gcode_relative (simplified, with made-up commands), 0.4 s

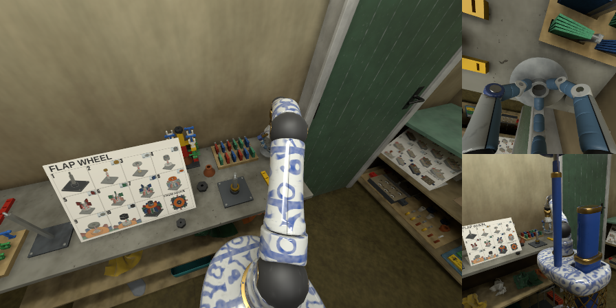R 596 -267 47, 1 0 -100, 98 -21 1, 26, tips 0 -21 145, 19 11 146, -18 10 145. Base. Camera 18 127 688, 67 -21 -72, -30 -96 0

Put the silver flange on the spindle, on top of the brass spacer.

G91 G1 X-18.5 Y45.8 Z72.5 A0.0 B0.0 C0.0 S11.1
